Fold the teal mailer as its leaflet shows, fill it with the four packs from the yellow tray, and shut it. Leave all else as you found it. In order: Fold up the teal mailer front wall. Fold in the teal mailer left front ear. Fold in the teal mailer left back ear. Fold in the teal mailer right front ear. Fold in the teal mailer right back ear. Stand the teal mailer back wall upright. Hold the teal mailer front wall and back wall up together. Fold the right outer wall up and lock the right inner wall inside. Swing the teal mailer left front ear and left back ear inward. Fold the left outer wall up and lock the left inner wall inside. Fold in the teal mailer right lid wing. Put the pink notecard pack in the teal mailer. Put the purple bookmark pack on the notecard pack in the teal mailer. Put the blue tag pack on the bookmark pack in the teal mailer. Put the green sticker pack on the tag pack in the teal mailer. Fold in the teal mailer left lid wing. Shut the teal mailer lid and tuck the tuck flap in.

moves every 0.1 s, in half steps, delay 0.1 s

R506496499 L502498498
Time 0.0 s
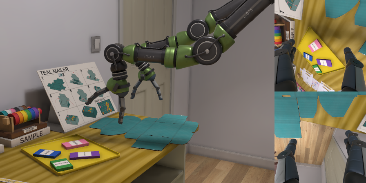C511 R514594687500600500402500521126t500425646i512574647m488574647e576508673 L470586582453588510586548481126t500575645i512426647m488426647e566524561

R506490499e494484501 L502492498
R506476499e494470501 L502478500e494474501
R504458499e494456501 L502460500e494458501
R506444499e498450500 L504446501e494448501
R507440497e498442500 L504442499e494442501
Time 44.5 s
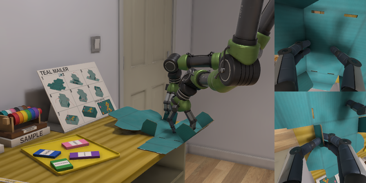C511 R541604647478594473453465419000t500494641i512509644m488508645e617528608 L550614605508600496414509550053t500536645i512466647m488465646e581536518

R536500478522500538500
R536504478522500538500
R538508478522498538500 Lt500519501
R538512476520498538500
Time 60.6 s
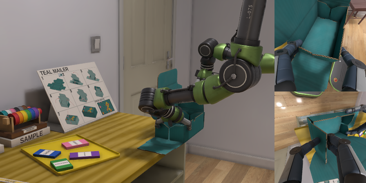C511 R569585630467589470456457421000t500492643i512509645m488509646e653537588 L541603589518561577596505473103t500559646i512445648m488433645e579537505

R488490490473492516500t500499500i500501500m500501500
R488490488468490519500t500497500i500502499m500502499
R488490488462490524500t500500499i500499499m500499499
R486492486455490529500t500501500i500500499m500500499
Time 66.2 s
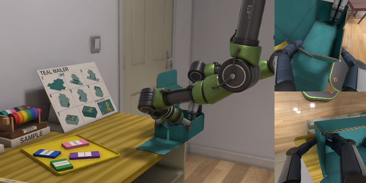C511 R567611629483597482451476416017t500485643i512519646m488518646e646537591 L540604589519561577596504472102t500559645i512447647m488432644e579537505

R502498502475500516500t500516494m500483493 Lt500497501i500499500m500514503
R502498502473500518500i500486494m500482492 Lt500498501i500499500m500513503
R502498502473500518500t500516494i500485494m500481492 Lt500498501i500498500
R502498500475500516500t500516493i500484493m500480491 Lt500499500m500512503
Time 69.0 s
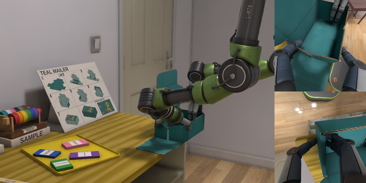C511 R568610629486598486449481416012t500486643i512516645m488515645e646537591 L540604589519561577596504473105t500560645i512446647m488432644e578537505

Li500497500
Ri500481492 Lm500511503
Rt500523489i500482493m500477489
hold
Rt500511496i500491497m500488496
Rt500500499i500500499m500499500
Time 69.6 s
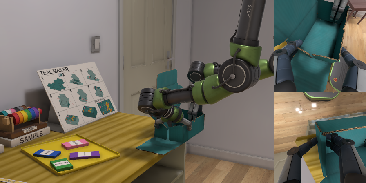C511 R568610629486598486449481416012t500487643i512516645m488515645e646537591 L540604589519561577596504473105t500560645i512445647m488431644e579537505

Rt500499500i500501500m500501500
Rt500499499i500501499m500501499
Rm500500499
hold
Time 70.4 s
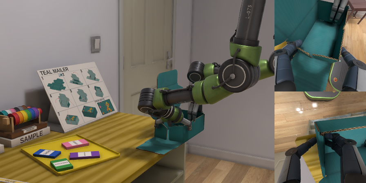C511 R567610629487598488449483416019t500483643i512519645m488519646e645537591 L540604589519561577596504473105t500560645i512445647m488431644e579537505

Rt500524488i500481493m500480492
Rt500522489i500485495m500484494
Rt500517493i500490497m500488496
Rt500512496i500494498m500492497
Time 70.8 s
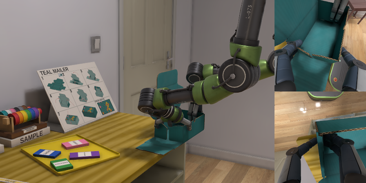C511 R568611628490599493448488416010t500486642i512513644m488513644e645537591 L540604589519561577596504473105t500560645i512445647m488431644e579537505

Rt500520491i500488495m500486494
Rt500521490i500487495m500485494
Rt500525487i500484493m500482492
Rt500525486i500484493m500482492
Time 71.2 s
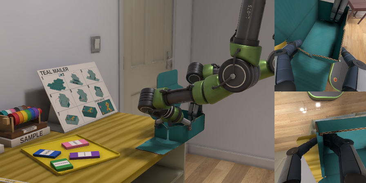C511 R568611628490599493447489416009t500486642i512513644m488513645e645537591 L540604589519561577596504473105t500560645i512445647m488431644e579537505

Rt500526486i500483493m500481492
Rm500481491
R496498499495500503500
R496498499488500508500i500483492
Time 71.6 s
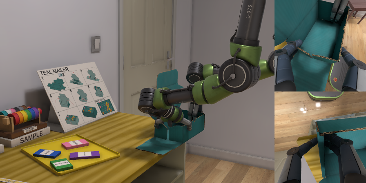C511 R568611629490599493447489416007t500488642i512512644m488512645e645537591 L540604589519561577596504473105t500560645i512445647m488431644e579537505

R498498502479500515500
R498498502475498518500
R500500502472498520500
R500498502470498519500
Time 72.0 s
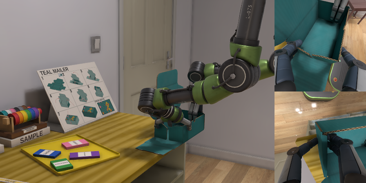C511 R568611629485598485448479417007t500488642i512512644m488512645e646537591 L540604589519561577596504473105t500560645i512445647m488431644e579537505

R500498502470498519500
R498498502470498519500t500522488i500481490m500479490
R498498502472498520500
R498498502472498520500
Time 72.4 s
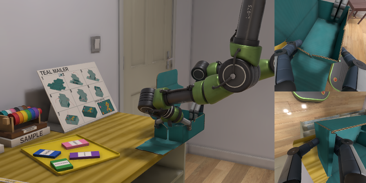C511 R568611629476592470452461421006t500490640i512513645m488513646e647537591 L540604589519561577596504473105t500560645i512445647m488431644e579537505

R498498502477498516500t500520490i500479489m500478488
R498498502484500512500
Rt500518492m500477488
hold
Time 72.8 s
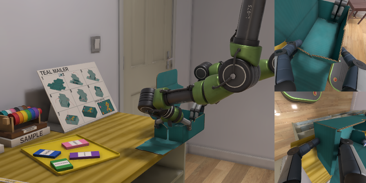C511 R568611630469586459456448426006t500491639i512514646m488514646e648537591 L540604589519561577596504473105t500560645i512445647m488431644e579537505

R496496497
hold
R496496497500498502500i500477488m500476487
R497498495509500495500
R495498493520502487500
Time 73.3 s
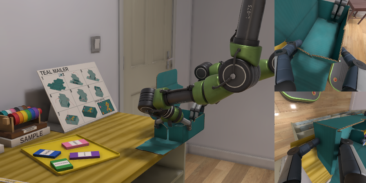C511 R568611630468585459456448427006t500491640i512514646m488514646e648537591 L540604589519561577596504473105t500560645i512445647m488431644e579537505

R495496491530502481500
R495496491534502477500 Lt500500501
R495496491536504478500 L504504499500504498500i500497500m500511503
R495496493536504478500 L505502497502506500500t500502500i500494500m500508503
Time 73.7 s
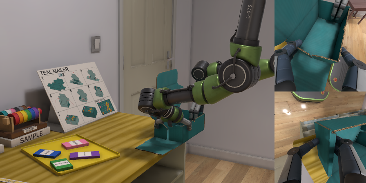C511 R568611629478594473451466420005t500490641i512513645m488512646e647537591 L540604589519561577596504473106t500561645i512445647m488431644e579537505

L505498497503506505500t500504500i500492500m500505503
R497496495515502492500 L505494497505506507500t500504500i500491500
R498498498i500481489m500480489 L503490496505506507500t500505500i500489499m500505503
L503488496507506507500i500490498m500507503
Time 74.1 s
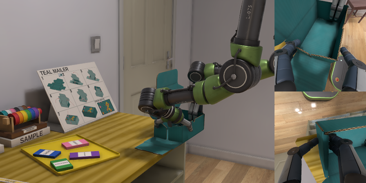C511 R568611629485598487447481417005t500489641i512512644m488511645e646537591 L541604588519561577595508471114t500565646i512439648m488428644e579537504

R502500498500500500500 L501484492505502509500i500490498m500509504
L496480485505498509500i500491497m500511504
L482478461506492513500i500491497m500512504
L466480436508488515500i500491497m500513503
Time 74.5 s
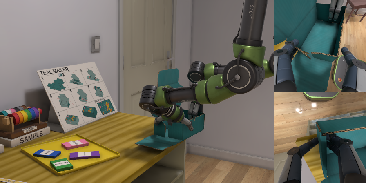C511 R568611629485598487447481417005t500489642i512511644m488511645e646537591 L540601587517560579594513470118t500567646i512436648m488429646e581537503

L450484409508490515500m500512503
L442486397508496515500t500499500i500492497m500505502
R504500501500500500500 L447486406508510524500t500495501i500500499
R502498500500498500500 L459486428508526536500t500491502i500509502m500501500
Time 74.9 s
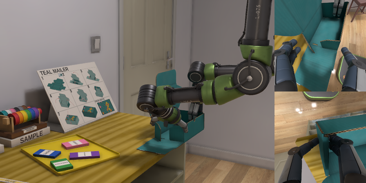C511 R568611629486598487447481417004t500491641i512512644m488512645e646537591 L532598573509557582594523474115t500567646i512432646m488437648e587537499

R502498498500496500500 L472484449508542548500t500497500i500504500m500499498
R504498499 L482482461509550556500t500497499i500504500m500504498
R507498497500494500500 L488484464508556560500t500498499i500503500m500501499
R506498499500494500500 L492488462508558560500t500497500i500504500m500503500
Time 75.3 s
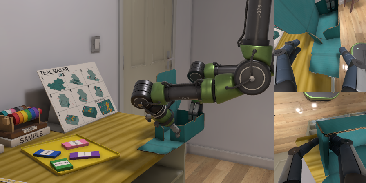C511 R568611629486598487448481416004t500491641i512512644m488512645e646537591 L527596565512555582577547457105t500561646i512439647m488439647e587537499

R506498499500494500500 L494492461509560558500t500496500i500504500m500504500
R506498499500494502500 L495494457507560554500t500496500i500504500
L495498457506558548500t500496500i500504500m500504500
R504500499 L492500460506556539500t500496500i500504500m500504500
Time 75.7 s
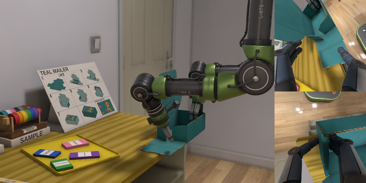C511 R569610628486598486451481415004t500491641i512512644m488512645e647537590 L526595558521557580541569440096t500557646i512444647m488443647e589537499

R504500499500498500500 L493504466505548533500t500496500i500504500m500504500
L490504472506540527500t500496500i500504500m500508500
L492506476506532527500t500496500i500504500m500504500
L492508476510528528500t500496500i500504500m500504500
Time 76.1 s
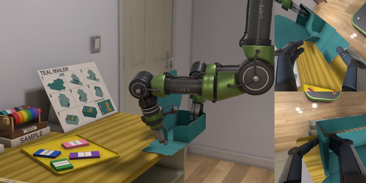C511 R569611628487598486452481414004t500491641i512512644m488512645e648537590 L525595553531559575512576435086t500552646i512448647m488449647e588537499

L492510476510528528500t500496500i500505500m500504500
L490510476512526528500t500492500i500508500m500508500
L488512478512526528500t500499500i500501500m500501500
L488512478512526528500t500495500i500504500m500504500
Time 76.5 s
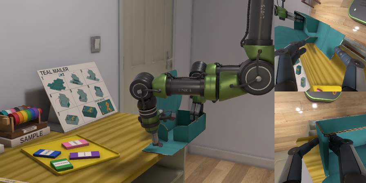C511 R569611628487598486452481414004t500491641i512512644m488512645e648537590 L523597549533560573490579440073t500546646i512455647m488455647e590537499

L489512480510522524500t500495500i500505500m500505500
L490508484507518519500t500495500i500505500m500505500
L496506489504512513500t500496500i500505500m500505500
L499502494t500496500
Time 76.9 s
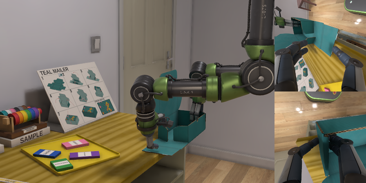C511 R569611628487598486452481414004t500491641i512512644m488512645e648537590 L521599546534560572473580446065t500541646i512459647m488459647e591537499

Rt500518491m500478488 Lt500498500
Lt500495499i500503499m500503499
Lt500501500i500501500m500501500
Lt500501500
hold
R502500500 Lt500501500
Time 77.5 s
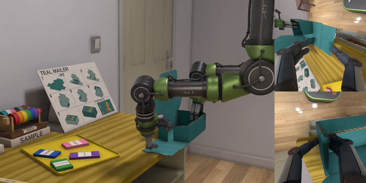C511 R569611628487598486452482414004t500491641i512512644m488512645e648537590 L521599546534561572470579447059t500539646i512462647m488462647e591537499

R502502500
Rt500517492i500482491m500479489
R502502500t500509496i500490496m500489495
R502502500t500500499i500499500m500499500
R502502500t500499500i500501500m500501500
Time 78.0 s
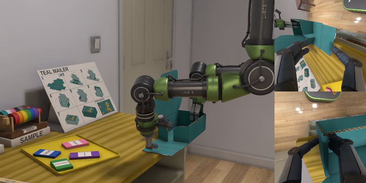C511 R569611628487598486452481414006t500490642i512512644m488512645e648537590 L521599546534561572470579447060t500539646i512462647m488462647e591537499

R502502500t500498500i500502500m500502500
Rt500501500i500500499m500500499
R502496500t500499500i500500499m500501499
R504484501498500502500t500497500i500502499m500503499
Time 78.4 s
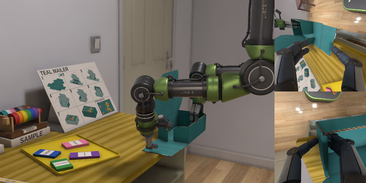C511 R569611629486598486452481414011t500488642i512515644m488516645e648537590 L521599546534561572470579447060t500539646i512462647m488462647e591537499

R504466503493498505500t500496500i500503500
R502446502486498510500
R500424500479496515500i500500499
R498418498475496518500t500498502i500501501m500500501
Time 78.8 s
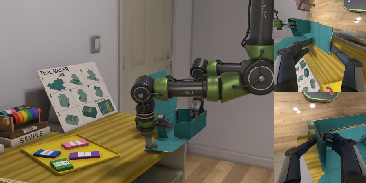C511 R569606629484597482454476415019t500483642i512519645m488519645e649537590 L521599546534561572470579447060t500539646i512462647m488462647e591537499

R492422499473496518500t500510497i500491498m500492498
R484434497475496516500t500522490i500482494m500483494
R476448498477496514500t500527486i500477491m500479491
R474464498482498511500t500521488i500482492m500480491
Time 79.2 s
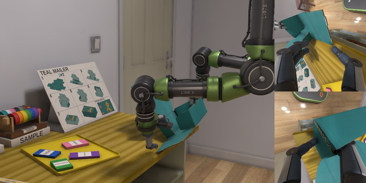C511 R568594628475591468458460418011t500488641i512515644m488515644e650537590 L521599546534561572470579447060t500539646i512462647m488462647e591537499

R474482496482498509500t500521489i500481492m500479491
R475496492484498510500
R475506492484498510500
R479508492487500508500t500521489
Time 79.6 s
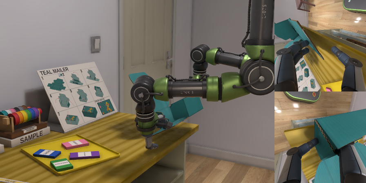C511 R563591627471587459462450422008t500489641i512514644m488514644e646537592 L521599546534561572470579447060t500539646i512462647m488462647e591537499

R483510493489500506500
R487516494493500505500
R493530495
R498540498497500504500
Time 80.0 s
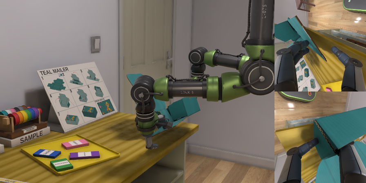C511 R560593626469583454463445425008t500489641i512514644m488514644e644537593 L521599546534561572470579447060t500539646i512462647m488462647e591537499

R502542498
R502540500
R502534498
R502526500
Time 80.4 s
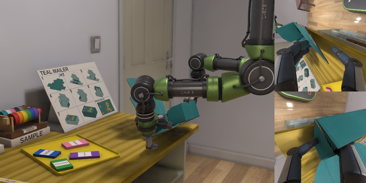C511 R560600626468583454464444425008t500489641i512514644m488513644e644537593 L521599546534561572470579447060t500539646i512462647m488462647e591537499

hold
R501504496
R498488489i500481491m500479491
R494474485
